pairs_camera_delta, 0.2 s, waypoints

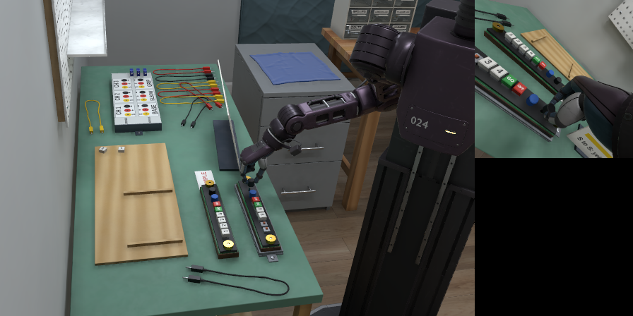R 38 60 1451, -7 84 54, -97 6 -22, 6, tips 13 26 104, 13 52 105, 6 38 52, -9 35 48, -18 35 43. Base. Camera 896, 7 -84 -54

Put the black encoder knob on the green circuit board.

position x=-3 y=+3 z=-2 rotation rx=+0.0 ry=-0.6 rz=-0.1 grip=-6 thumb thumb_x=+2 thumb_y=+13 thumb_z=-4 index index_x=+2 index_y=-13 index_z=-4 middle middle_x=+0 middle_y=+0 middle_z=+0 ring ring_x=+0 ring_y=+0 ring_z=+0 little little_x=+0 little_y=+0 little_z=+0 | base forward=+1 left=+1 turn_left=+0.0
